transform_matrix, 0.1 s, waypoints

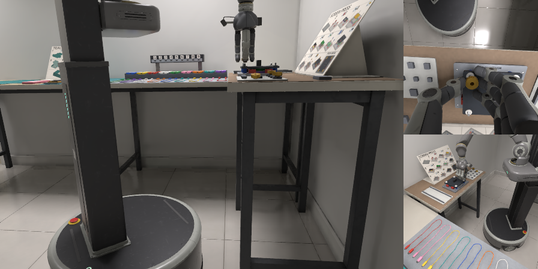R 530 -94 930, 1 0 -100, 62 79 0, 24, tips 0 -22 176, 30 16 177, 0 25 179, -30 16 177. Base. Camera -254 -997 909, 51 82 -26, 85 -53 -2
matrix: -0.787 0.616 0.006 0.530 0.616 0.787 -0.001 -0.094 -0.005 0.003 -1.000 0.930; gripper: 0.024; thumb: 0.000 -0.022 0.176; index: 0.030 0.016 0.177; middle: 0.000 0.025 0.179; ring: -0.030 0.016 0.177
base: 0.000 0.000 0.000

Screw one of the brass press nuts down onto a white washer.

matrix: -0.787 0.617 0.006 0.528 0.617 0.787 -0.001 -0.097 -0.005 0.003 -1.000 0.925; gripper: 0.010; thumb: 0.000 -0.016 0.174; index: 0.030 0.016 0.176; middle: 0.000 0.013 0.175; ring: -0.030 0.015 0.177
base: 0.000 0.000 0.001
